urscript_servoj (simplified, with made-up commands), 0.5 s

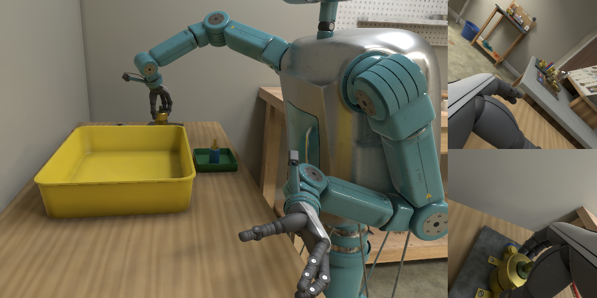R joints -44 132 28 78 96 -88 141, 515 -529 74, 0 0 -100, -54 -84 0, 61, tips 15 9 124, 21 85 125, 4 84 125. L joints -19 -1 -6 144 105 74 -21, 362 399 78, 88 46 -13, 47 -87 17, 96, tips 15 12 123, 21 -106 124, 4 -106 125. Torso joints 169. Base. Camera 522 797 390, -19 -93 -33, -98 18 4
right: servoj([-0.7626, 2.3113, 0.4862, 1.3629, 1.6761, -1.5371, 2.4546])
right: rq_move(94)
right: set_thumb([0.015, 0.009, 0.124])
right: set_index([0.021, 0.085, 0.125])
right: set_middle([0.004, 0.084, 0.125])
left: servoj([-0.3287, -0.0118, -0.1036, 2.5064, 1.8333, 1.2882, -0.3747])
left: rq_move(0)
left: set_thumb([0.015, 0.012, 0.123])
left: set_index([0.021, -0.106, 0.124])
left: set_middle([0.004, -0.106, 0.125])
set_torso([0.169])
set_base([0.000, 0.000, 0.0000])

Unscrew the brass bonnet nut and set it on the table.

right: servoj([-1.0256, 2.4423, 0.5740, 0.7858, 2.0845, -1.8073, 2.7382])
left: servoj([-0.3298, -0.0108, -0.1029, 2.5065, 1.8339, 1.2875, -0.3735])
